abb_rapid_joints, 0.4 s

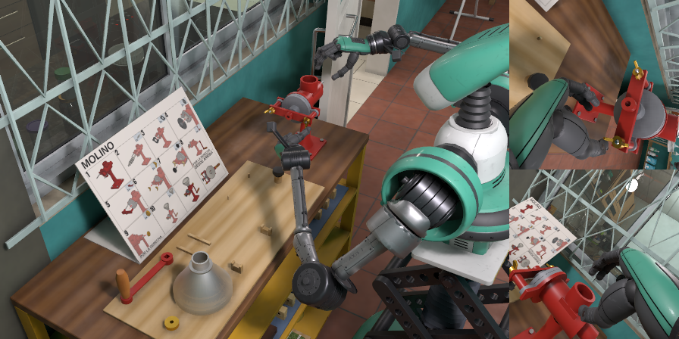R joints 63 80 -41 124 92 -31 2, 516 -178 284, 46 39 -80, 61 52 60, 50, tips 15 15 124, 24 79 125, 6 80 125, -10 40 66, -21 39 59. L joints 35 38 -36 120 56 -48 123, 504 -18 151, 13 -99 0, -70 -9 71, 52, tips 11 -11 124, 23 -79 126, 7 -79 125, -10 -40 66, -22 -39 60. Torso joints 239. Base. Camera -166 1081 1024, 47 -63 -62, -80 -60 0
T_ROB_R: MoveAbsJ [63.2,80.3,-41.2,123.5,91.8,-31.3,1.8], vmax, fine, tool0;
T_ROB_R: g_MoveTo 49.8;
T_ROB_R: Set_thumb [15.1,14.5,123.9];
T_ROB_R: Set_index [23.6,79.0,125.1];
T_ROB_R: Set_middle [6.2,79.6,124.8];
T_ROB_R: Set_ring [-9.9,40.3,66.4];
T_ROB_R: Set_little [-21.3,39.2,59.2];
T_ROB_L: MoveAbsJ [34.7,37.9,-35.8,119.5,56.3,-48.4,122.8], vmax, fine, tool0;
T_ROB_L: g_MoveTo 52.4;
T_ROB_L: Set_thumb [11.1,-11.5,124.2];
T_ROB_L: Set_index [23.4,-78.8,125.5];
T_ROB_L: Set_middle [6.7,-78.9,125.2];
T_ROB_L: Set_ring [-9.6,-40.1,65.9];
T_ROB_L: Set_little [-21.5,-39.4,59.6];
Set_torso [239.4];
Set_base [0.0,0.0,0.0];

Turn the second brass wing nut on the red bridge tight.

T_ROB_R: g_MoveTo 50.0;
T_ROB_R: Set_thumb [15.3,14.2,124.0];
T_ROB_R: Set_index [23.6,79.3,125.1];
T_ROB_R: Set_middle [6.2,79.8,124.9];
T_ROB_R: Set_ring [-9.9,40.4,66.6];
T_ROB_R: Set_little [-21.1,39.2,59.0];
T_ROB_L: MoveAbsJ [38.0,36.3,-35.9,115.2,58.9,-49.1,120.4], vmax, fine, tool0;
T_ROB_L: g_MoveTo 45.1;
T_ROB_L: Set_thumb [14.6,-18.8,124.2];
T_ROB_L: Set_index [23.4,-78.9,125.5];
T_ROB_L: Set_middle [6.6,-79.3,125.5];
T_ROB_L: Set_ring [-9.6,-40.2,65.8];
T_ROB_L: Set_little [-21.1,-39.0,59.3];
Set_base [0.1,0.0,0.0];
